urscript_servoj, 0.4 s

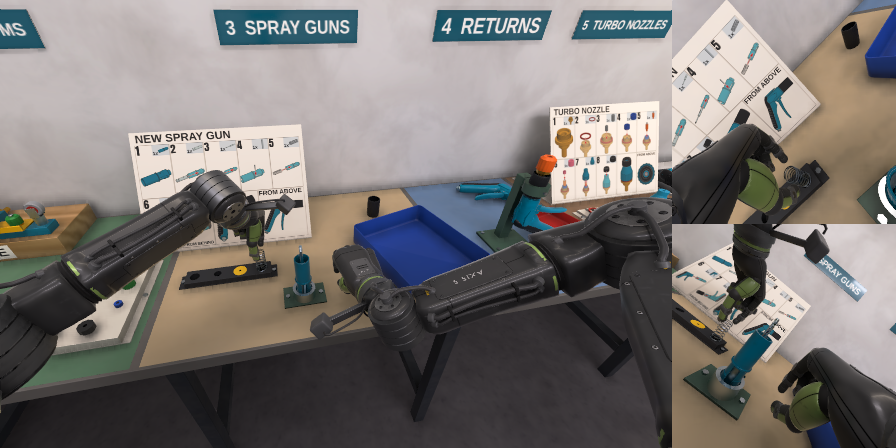R joints 95 40 -121 123 0 -71 110, 535 -112 839, 56 7 -82, 82 11 57, 4, tips 15 33 124, 16 60 125, 6 44 74, -10 40 66, -21 40 59. L joints 80 19 -73 74 50 -73 44, 637 53 855, 1 1 -100, -99 17 0, 19, tips 15 -23 124, 15 -71 126, 7 -43 74, -10 -40 66, -21 -39 60. Torso joints 298. Base. Head -11 35. Camera 109 -18 1283, 80 -16 -58, -20 -98 0
servoj([1.6605, 0.7021, -2.1053, 2.1436, -0.0059, -1.2394, 1.9253]) # right
rq_move(244) # right
set_thumb([0.015, 0.033, 0.124]) # right
set_index([0.016, 0.060, 0.125]) # right
set_middle([0.006, 0.044, 0.074]) # right
set_ring([-0.010, 0.040, 0.066]) # right
set_little([-0.021, 0.040, 0.059]) # right
servoj([1.3877, 0.3250, -1.2773, 1.2927, 0.8797, -1.2724, 0.7752]) # left
rq_move(204) # left
set_thumb([0.015, -0.023, 0.124]) # left
set_index([0.015, -0.071, 0.126]) # left
set_middle([0.007, -0.043, 0.074]) # left
set_ring([-0.010, -0.040, 0.066]) # left
set_little([-0.021, -0.039, 0.060]) # left
set_torso([0.298])
set_base([0.000, 0.000, 0.0000])
set_head([-0.1993, 0.6196])

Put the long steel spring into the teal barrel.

rq_move(245) # right
set_index([0.016, 0.061, 0.125]) # right
set_middle([0.006, 0.044, 0.073]) # right
set_little([-0.022, 0.040, 0.059]) # right
servoj([1.3718, 0.3246, -1.2814, 1.2913, 0.8669, -1.2586, 0.7803]) # left
rq_move(210) # left
set_thumb([0.015, -0.025, 0.124]) # left
set_index([0.015, -0.067, 0.126]) # left
set_little([-0.021, -0.039, 0.059]) # left
set_base([0.000, 0.000, 0.0001])
